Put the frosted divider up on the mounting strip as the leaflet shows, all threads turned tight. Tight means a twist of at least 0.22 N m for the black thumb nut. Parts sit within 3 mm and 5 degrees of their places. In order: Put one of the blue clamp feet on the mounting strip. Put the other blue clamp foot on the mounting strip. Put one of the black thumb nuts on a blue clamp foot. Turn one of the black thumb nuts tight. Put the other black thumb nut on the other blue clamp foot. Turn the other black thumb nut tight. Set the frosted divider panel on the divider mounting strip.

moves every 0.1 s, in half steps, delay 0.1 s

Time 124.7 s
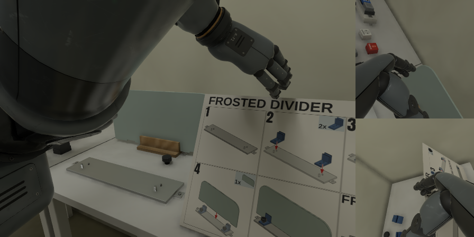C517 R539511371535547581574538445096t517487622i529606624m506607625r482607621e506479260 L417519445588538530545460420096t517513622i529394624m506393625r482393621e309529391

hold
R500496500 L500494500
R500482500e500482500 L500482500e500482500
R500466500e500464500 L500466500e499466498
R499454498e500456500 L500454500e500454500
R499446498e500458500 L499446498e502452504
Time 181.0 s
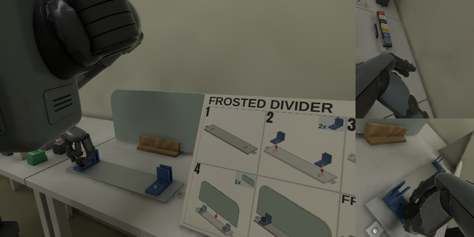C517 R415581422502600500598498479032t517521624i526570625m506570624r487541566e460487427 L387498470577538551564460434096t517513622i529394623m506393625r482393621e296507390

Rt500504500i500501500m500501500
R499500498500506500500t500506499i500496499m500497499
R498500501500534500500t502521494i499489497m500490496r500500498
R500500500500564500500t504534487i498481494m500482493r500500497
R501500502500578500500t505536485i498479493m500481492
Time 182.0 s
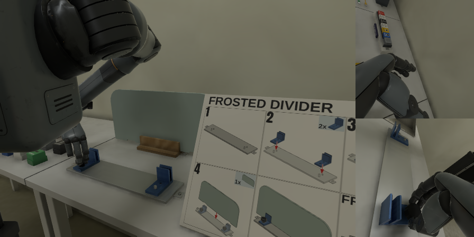C517 R416581422502600501555500417023t509527623i525565624m506567624r487541561e473495427 L387498470577538551564460434096t517513622i529394623m506393625r482393621e296507391

Rt517537484r500501497
hold
Rt514529490i499486495m500484493
Rt505510498i500495499m500494498r500499501
R494496499t499500500i500501500m500501500
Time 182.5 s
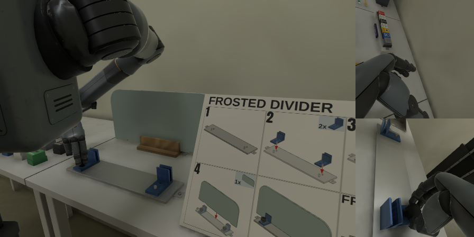C517 R416581422502600500544499410023t509527623i525566624m506568625r487542558e475495427 L387498470577538551564460434096t517513622i529394623m506393625r482393621e296507391

Rt500499500i500501500m500501500
Rt500498500i500501500m500501500
R496498501t500498500i500501500m500502500
Rt501494500i500504500m500505500r500500502
Rt505493500i501507499m500507499r500500504
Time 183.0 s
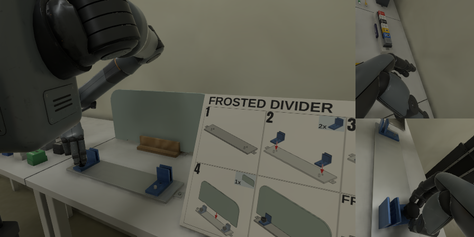C517 R415581422502600501543500410030t508524623i526570625m506571625r487541559e475495427 L387498470577538551564460434096t517513622i529394623m506393625r482393621e296507390

Rt506495500i501507499m500504499r500500506
Rt506498501i500503500m500501500
Rr500500504
R502500499i500498500
R504498499t501500500
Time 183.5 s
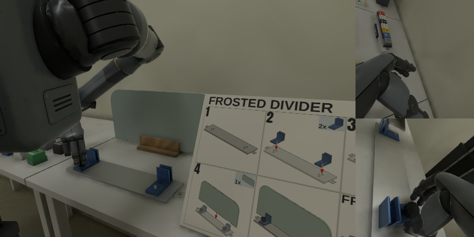C517 R415581422502600501543500410041t515518623i526576625m506575625r487541565e475495427 L386498470577538551564460434096t517513622i529394623m506393625r482393621e296507390

Rt501500500i500499500
hold
hold
R500474500
R500446500t500497500i500503500m500503500
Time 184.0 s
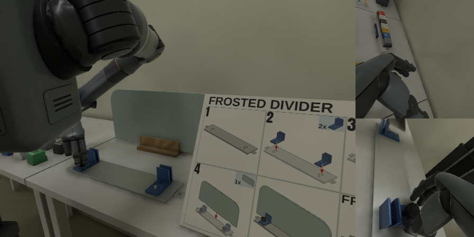C517 R416580422502600501543500410040t516518624i526575625m506575625r487540567e475495427 L387498470577538551564460434096t517513622i529394623m506393625r482393621e296507390

R506428501502494506500
R514418503501486512500
R523412506501478516500e545440489
R533410509502472518500
R543412510502468518500
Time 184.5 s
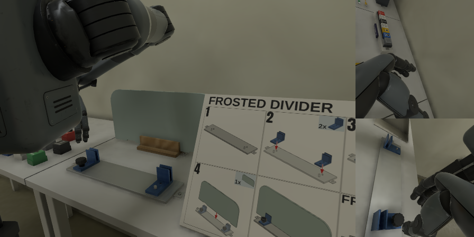C517 R419559423492600502554506416046t516515624i526578625m506578625r487540567e483483425 L387498470577538551564460434096t517513622i529394623m506393625r482393621e296508391

R550416510504468517500
R560420510506468515500
R567424510506468515500
R574432510505468514500
R581438513505466511500
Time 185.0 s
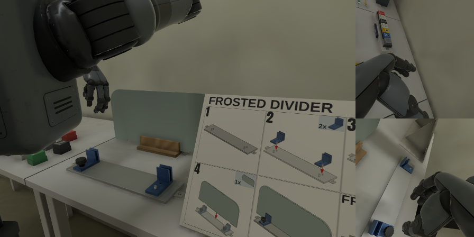C517 R434537426476597501575519436046t516515624i526578625m506578625r487540567e502470416 L387498470577538551564460434096t517513622i529394623m506393625r482393621e296508391

R587442514507466510500e569468431
R591446513507466507500e568474425
R596454510506466506500e564486420
R600460512506466506500
R602466515507466503500
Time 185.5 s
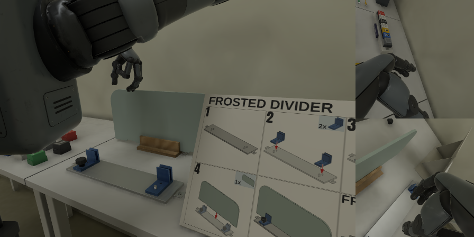C517 R458522429468595496589529464046t516515624i526578625m506578625r487540567e522463396 L387498470577538551564460434096t517513622i529394623m506393625r482393621e296508391

R604474514506464501500
R604480514507464500500
R604486514507466500500
R605492516506466498500
R607498515507466496500
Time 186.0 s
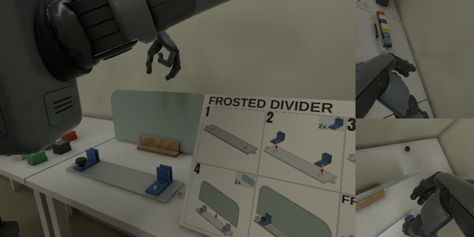C517 R486516432468594491595532496046t516515624i526578625m506578625r487540567e534464372 L387498470577538551564460434096t517513622i529394623m506393625r482393621e296508391

R605504516508466494500
R605510516506464494500
R602518515504464492500
R601524517506464491500
R599530518505466489500
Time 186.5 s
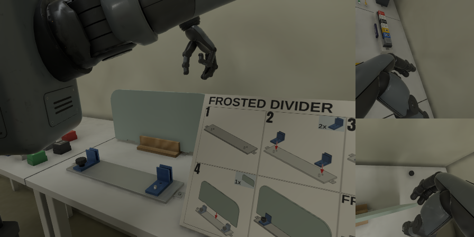C517 R515519436476596485592527529046t516515624i526578625m506578625r487540567e537466355 L387498470577538551564460434096t517513622i529394623m506393625r482393621e296508391

R596536517505466489500
R589544517504466488500
R584548518505466487500
R582554517505466487500
R577560518503466486500
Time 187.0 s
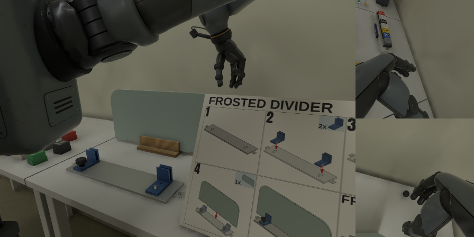C517 R540529441492598483580517557046t516515624i526578625m506578625r487540567e537467347 L387498470577538551564460434096t517513622i529394623m506393625r482393621e296508391

R572566517502466484500
R566570518502466484500
R559576520502468484500
R554580519502468484500
R548586518502468484500
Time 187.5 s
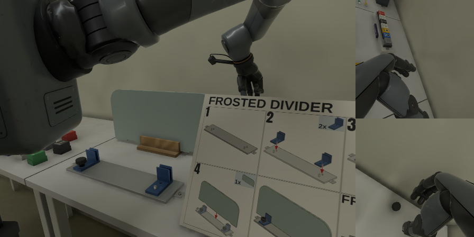C517 R559548445511598483560508580046t516515624i526578625m506578625r487540567e537469349 L387498470577538551564460434096t517513622i529394623m506393625r482393621e296508391

R544590519500468483500
R537594519499468484500
R532594519499470484500e502520557
R523580516500476486500e500518550
R513558515499480488500
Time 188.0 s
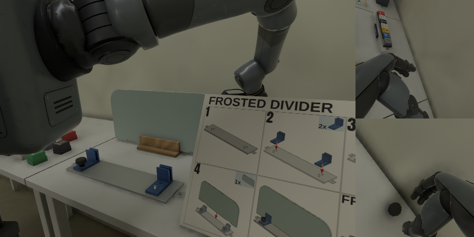C517 R571572450529595487535502594046t516515624i526578625m506578625r487540567e539474360 L387498470577538551564460434096t517513622i529394623m506393625r482393621e296508391

R505536504
hold
hold
hold
hold
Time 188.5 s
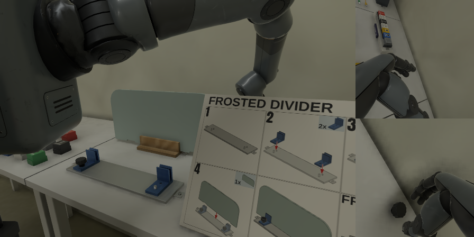C517 R573577451534593488529501596046t516515624i526578625m506578625r487540567e539476365 L387498470577538551564460434096t517513622i529394623m506393625r482393621e296508391

hold
R499500503
hold
R498500501
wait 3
R499518503
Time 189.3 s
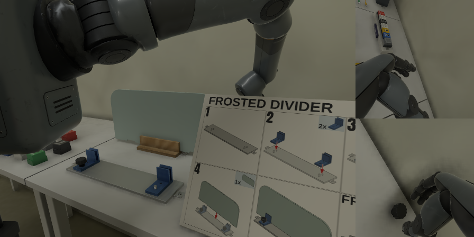C517 R572578452533594488529501596046t516515624i526578625m506578625r487540567e539476366 L387498470577538551564460434096t517513622i529394623m506393625r482393621e296508391

R499534506500498500500t500504500i500497500m500497500
R498540504t500506500i500495500m500495500
R498534501m500495500
R498520501t500505500i500495500m500495500
R500506500t500504500i500495500m500495500
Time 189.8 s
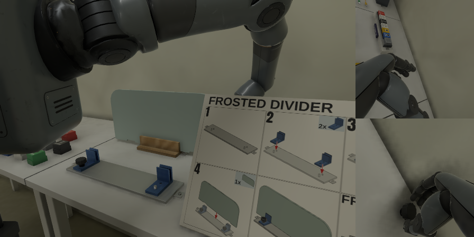C517 R572585452533594489528502596037t516520624i526574625m506574625r487540567e539480370 L387498470577538551564460434096t517513622i529394623m506393625r482393621e296508391

Rt500504500i500495500m500495500
Rt500504500i500495500m500495500
Rt501500500i500501500m500495500
Ri500501500m500495500
Rt502515496i499493498m500494497r500500499
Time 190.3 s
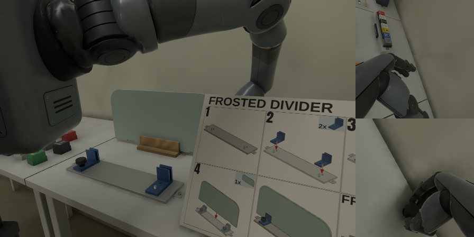C517 R572586453534594489528501596028t516523624i526569625m506567625r487540567e538480371 L387498470577538551564460434096t517513622i529394623m506393625r482393621e296508391

Rt502530491i499485496m500489495r500500497
Rt502527492i499487497m500490495
Ri499487497m500489496r500500497
R500494500t503527491i499485496m500487495r500500497
R502472499t503528490m500487494r500500497
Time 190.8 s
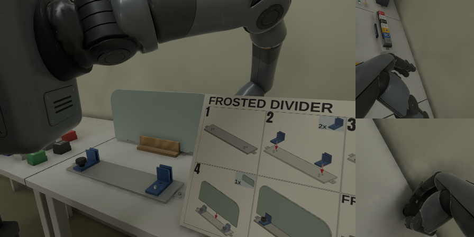C517 R572586453534594489528501596024t516526623i525568625m506566624r487541564e539480371 L387498470577538551564460434096t517513622i529394623m506393625r482393621e296508391

R499448498501502502500t503529489m500486494r500500497
R492426488498510504500i499484495r500500497
R483412475493520504500t503530489
R471412464492528506500t504532488i499483494m500484493r500501498
R464418457490532507500t505535485i498481493m500483492r500501498
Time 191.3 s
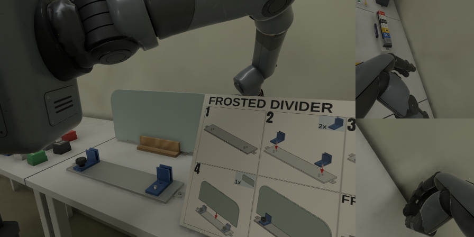C517 R571571450531594485535504593024t516526623i525568625m506566624r487541559e539474362 L387498470577538551564460434096t517513622i529394623m506393625r482393621e296508391

R458428451490534507500t505537484i498480493m500482491
R451438446489536505500m500482492r500501499
R445448443488536503500
R438456440489536502500
R433466437491536501500
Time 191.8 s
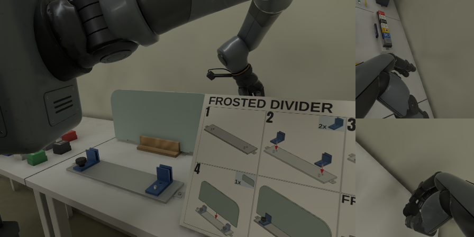C517 R558553436520593469562513577024t516527623i525567624m506566624r487542557e538469349 L387498470577538551564460434096t517513622i529394623m506393625r482393621e296508391

R429476434493536500500
R425488432494536499500e497502481
R421496433493536497500e499506488
R417504435495536496500
R417512438497534495500
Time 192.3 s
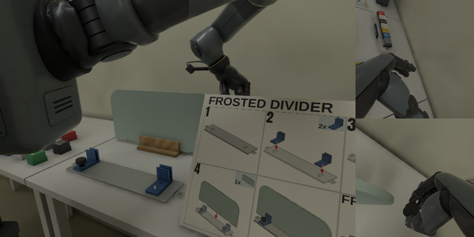C517 R539547418509591460584515552023t516527623i525567624m506566624r486542557e537468342 L387498470577538551564460434096t517513622i529394623m506393625r482393621e296508391

R416520441498534497500
R415528442499534496500
R416534443500532493500
R415538446501530494500
R416544451501530494500
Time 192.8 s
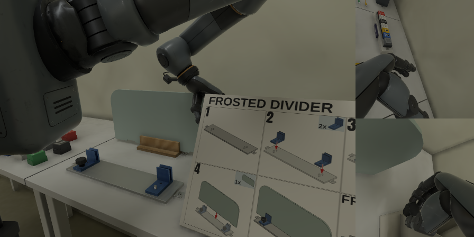C517 R516552401501591460597510524023t516527623i525567624m506566624r486542557e537469348 L387498470577538551564460434096t517513622i529394623m506393625r482393621e296508391

R415548453503532493500
R419552458506532494500e496526602
R419554463507530493500e485534614
R420556467509530492500
R423558472509528492500
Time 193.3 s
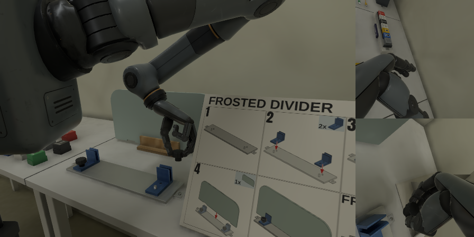C517 R494566389496594465600503497023t516527623i525567624m506566624r486542557e537475373 L387498470577538551564460434096t517513622i529394623m506393625r482393621e296508391

R438550479508524494500
R455538487508518497500
R476520492
hold
R499500498500500500500
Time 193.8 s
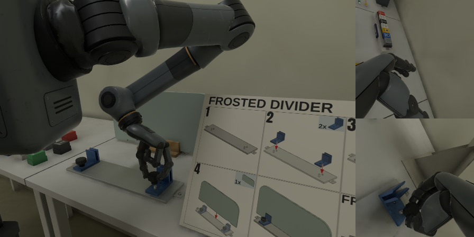C517 R479577385495596472598499479023t516527623i525567624m506566624r486542557e530488393 L387498470577538551564460434096t517513622i529394623m506393625r482393621e296508391

hold
hold
R502506503
R505512504
R504514502
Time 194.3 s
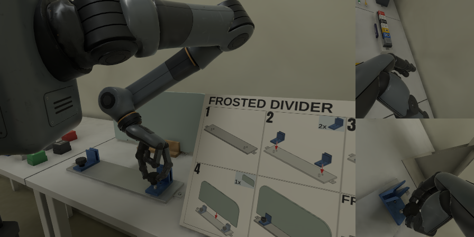C517 R479578385495596472598499479023t516527623i525567624m506566624r486542557e530489394 L387498470577538551564460434096t517513622i529394623m506393625r482393621e296508391

R501512502500502500500
R501506502502514499500
R501500502502526499500
R501500502500532500500
R501500502501532502500t507536484
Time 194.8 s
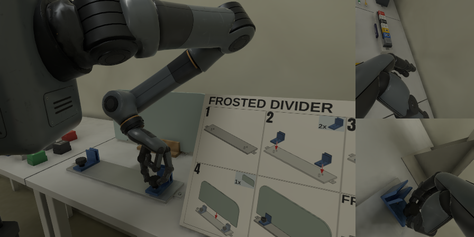C517 R480580385494596473596498472024t515527623i525567624m506566624r486542557e530490393 L387498470577538551564460434096t517513622i529394623m506393625r482393621e296508391

R501500502501532502500
R502500503500532500500
R502500503500534500500
R502500503500530500500
R502500503500518500500
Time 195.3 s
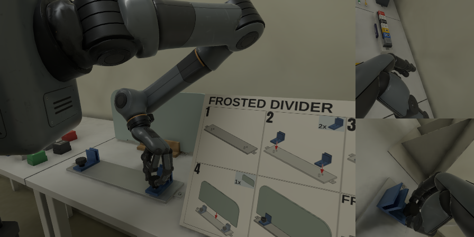C517 R480580385486596476583499445023t516527623i525567624m506566624r486542557e533488387 L387498470577538551564460434096t517513622i529394623m506393625r482393621e296508391

hold
R501500504502502499500
hold
hold
R501498504t505528490i499485495m500486494
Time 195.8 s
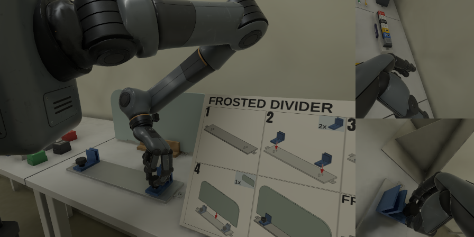C517 R480580385483596478576498435024t516527623i525568624m506567624r486542557e534488385 L387498470577538551564460434096t517513622i529394623m506393625r482393621e296508391

Rt502510498i500495499m500495498
Rt500499500i500501500m500501500
Rt500499500i500501500
Rt500498500i500501500m500501500
R501498502t500498500i500501500m500501500
R502498499505496497500t500494500i500505500m500505500r500499502
R502500496510490493500t501490500i501511500m500511499r500499505
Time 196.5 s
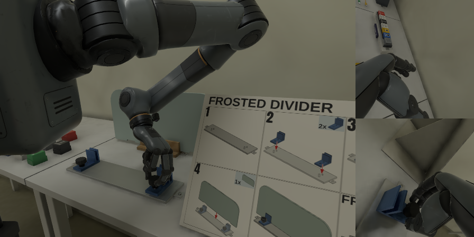C517 R480580385483596478576498435029t515524623i526570625m506570625r486542557e534488385 L387498470577538551564460434096t517513622i529394623m506393625r482393621e296508391

R501500494515486490500t501488500i501512500m500513499r500498506
R502500492518484488500t501492500i501507500m500508500r500499506
R503500491520482487500i500502500r500499505
R503500491518482488500
R504500492515486490500r500500502
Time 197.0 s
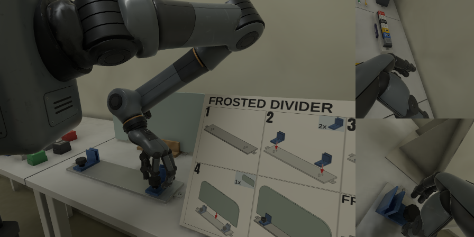C517 R481580384493599489583500444054t516512623i527582625m506582624r487540564e533489388 L387498470577538551564460434096t517513622i529394623m506393625r482393621e296508391

R503500493512490492500
R502500496507494496500
hold
hold
hold
